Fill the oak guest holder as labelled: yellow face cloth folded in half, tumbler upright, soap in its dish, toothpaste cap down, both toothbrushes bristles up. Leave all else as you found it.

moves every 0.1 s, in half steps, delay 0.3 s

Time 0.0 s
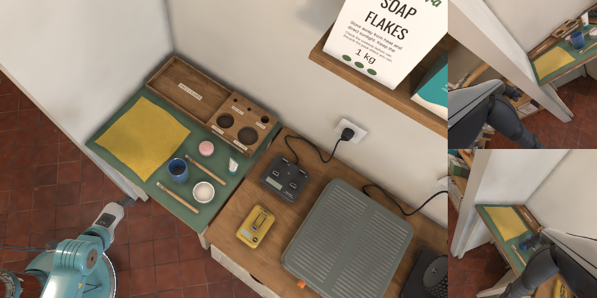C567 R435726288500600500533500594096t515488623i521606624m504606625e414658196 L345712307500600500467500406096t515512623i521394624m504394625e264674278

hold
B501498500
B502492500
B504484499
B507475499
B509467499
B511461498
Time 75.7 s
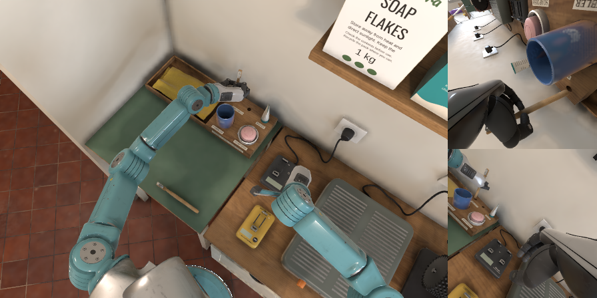C567 R554716309500600500557500582030t515524624i521569626m504569625e588689238 L522735410530540586406499533001t518466606i519444608m506455563e437730329

hold
L502504499500500496500
L504506498500500494500
L504506498
L502506499499500498500
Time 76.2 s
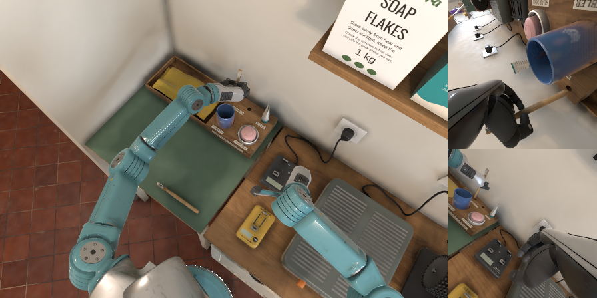C567 R554716309500600500557500582030t515524624i521569626m504569625e588689238 L522735410530540586406500533001t518466606i519444608m506455566e437730329

L500508500
L500510500
L500510500
L498510501
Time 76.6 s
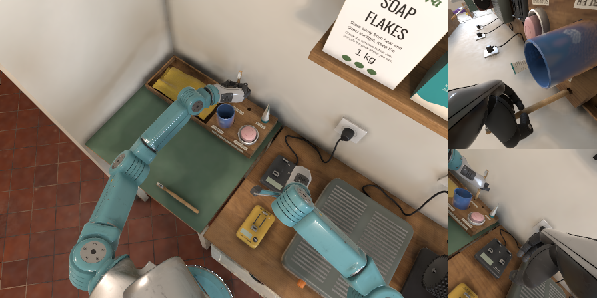C567 R554716309500600500557500582030t515524624i521569626m504569625e588689238 L523737410531540586406503533001t518466606i519444608m506455566e437732328

L498510501
L498510501499500498500
L500510500
L500510500
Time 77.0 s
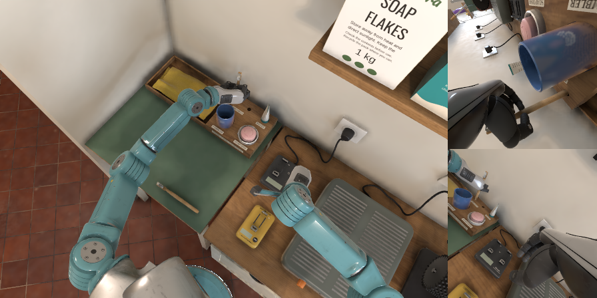C567 R554716309500600500557500582030t515524624i521569626m504569625e588689238 L522739410531540586406503533001t518466606i519444608m506455566e437732328

L498510501
L499510503497500499500
L500510504496500500500
L502508504494500500500
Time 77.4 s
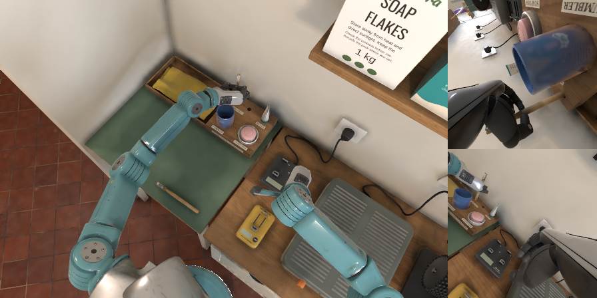C567 R554716309500600500557500582030t515524624i521569626m504569625e588689238 L522741410532540586406503533001t518466606i519444608m506455566e437733327

L502508504494500502500
L502510504494500502500
L502510504494500500500
L500510504494500500500
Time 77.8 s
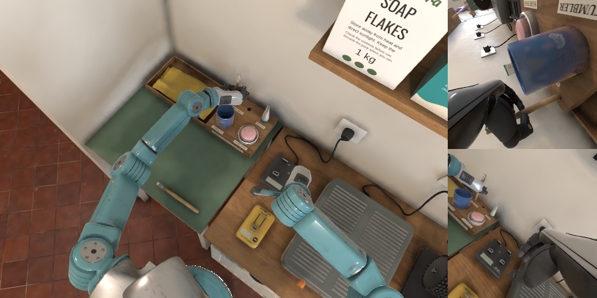C567 R554716309500600500557500582030t515524624i521569626m504569625e588689238 L522743411532543585406505533001t518466606i519444608m506455566e438733327

hold
hold
L500500500
hold
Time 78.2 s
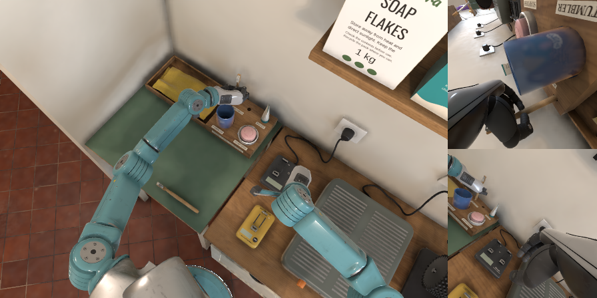C567 R554716309500600500557500582030t515524624i521569626m504569625e588689238 L522746411531547583406505533001t518466606i519444608m506455566e439732328

hold
hold
hold
L498500501
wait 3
Lt500499499i500502499
Lt500499500i500501500
Lt500501500i500499500
Lt500502500i500498500
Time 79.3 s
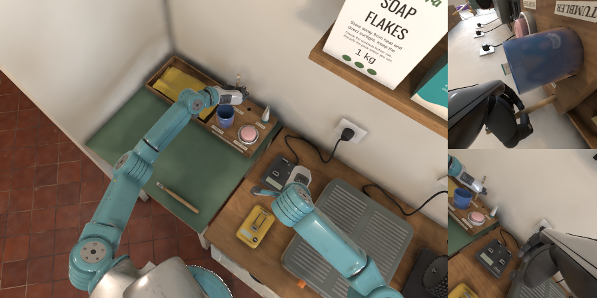C567 R554716309500600500557500582030t515524624i521569626m504569625e588689238 L522746411531547583406505533001t518466606i519444608m506455566e439732328

Lt500503500i500498499
Lt500504501i500497500
Lt499507500i499492500m500501503
Lt500504500m500501505
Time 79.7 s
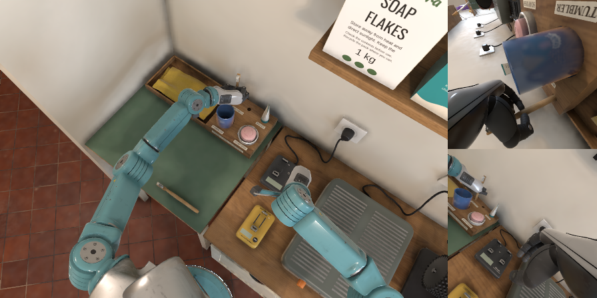C567 R554716309500600500557500582030t515524624i521569626m504569625e588689238 L522746411531547583406505533003t518467606i519442608m506455566e439732328

Lm500500506
Lt500499500m500500505
L498496496m500500504
L495488489
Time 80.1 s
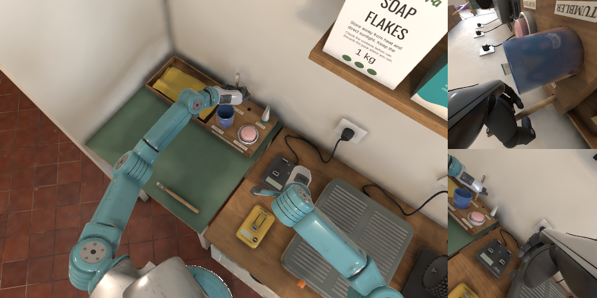C567 R554716309500600500557500582030t515524624i521569626m504569625e588689238 L522746411531547583406505533013t518473607i518435608m506456568e439732328

L490474476
L487450464498498501500
L479448450490494496500
L466472434472488490500
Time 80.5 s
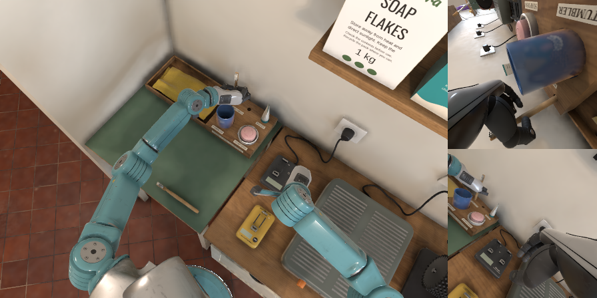C567 R554716309500600499557500582030t515524624i521569626m504569625e588689238 L521744410531547583406505533013t518473607i518434608m506456574e436733328

L456498425458482487500
L453514424453478487500
L455520423451476486500e457536475
L455524423451476486500e460534471
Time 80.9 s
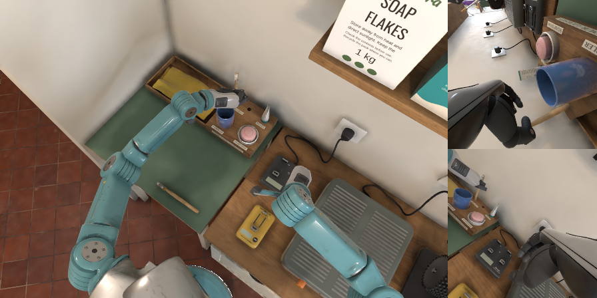C567 R554716309500600500557500582030t515524624i521569626m504569625e588689238 L517736399529554579404511527013t518472607i518434608m506456574e428734327

L452524427451476486500e457530470
L452524427451478486500
L452526427451478486500
L453526424451476486500
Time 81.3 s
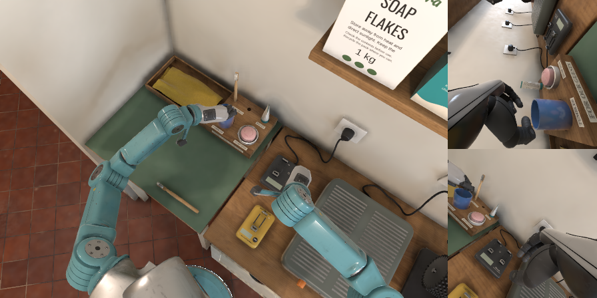C567 R554716309500600499557500582030t515524624i521569626m504569625e588689238 L506741382523576561404527504013t518472607i518434608m506456574e418741322

L451526425451476486500
L452526427451478486500
L452528427450478484500
L449528426451478486500e457528444
